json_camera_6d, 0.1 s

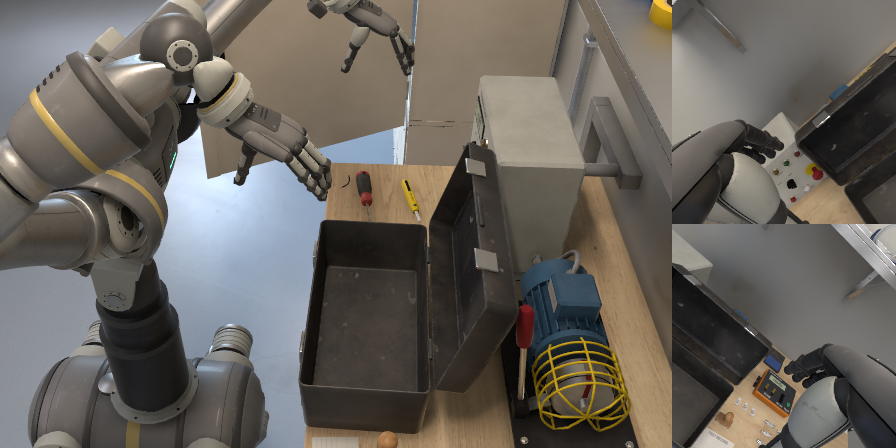R -65 -52 872, 0 73 68, 100 6 -5, 81, tips 13 -10 103, 18 89 104, 3 90 105, -11 90 102, -24 88 86. L 66 -253 1188, 0 75 66, -100 -3 4, 81, tips 13 10 103, 18 -89 104, 3 -89 105, -11 -90 102, -24 -88 86. Camera 1963, 0 -75 -66
{"right": {"position": [-0.065, -0.052, 0.872], "rotation": [0.077, -0.680, 0.729, 0.997, 0.055, -0.054], "gripper": 0.081, "thumb": [0.013, -0.010, 0.103], "index": [0.018, 0.089, 0.104], "middle": [0.003, 0.090, 0.105], "ring": [-0.011, 0.090, 0.102], "little": [-0.024, 0.088, 0.086]}, "left": {"position": [0.066, -0.253, 1.188], "rotation": [-0.048, 0.656, -0.753, -0.999, -0.028, 0.038], "gripper": 0.081, "thumb": [0.013, 0.010, 0.103], "index": [0.018, -0.089, 0.104], "middle": [0.003, -0.089, 0.105], "ring": [-0.011, -0.090, 0.102], "little": [-0.024, -0.088, 0.086]}}

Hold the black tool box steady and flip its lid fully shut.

{"right": {"position": [-0.063, -0.012, 0.896], "rotation": [0.155, -0.741, 0.653, 0.988, 0.108, -0.111], "gripper": 0.081, "thumb": [0.013, -0.010, 0.103], "index": [0.018, 0.089, 0.104], "middle": [0.003, 0.090, 0.105], "ring": [-0.011, 0.090, 0.102], "little": [-0.024, 0.088, 0.086]}, "left": {"position": [0.083, -0.220, 1.176], "rotation": [-0.048, 0.650, -0.758, -0.998, -0.008, 0.056], "gripper": 0.081, "thumb": [0.013, 0.010, 0.103], "index": [0.018, -0.089, 0.104], "middle": [0.003, -0.089, 0.105], "ring": [-0.011, -0.090, 0.102], "little": [-0.024, -0.088, 0.086]}}
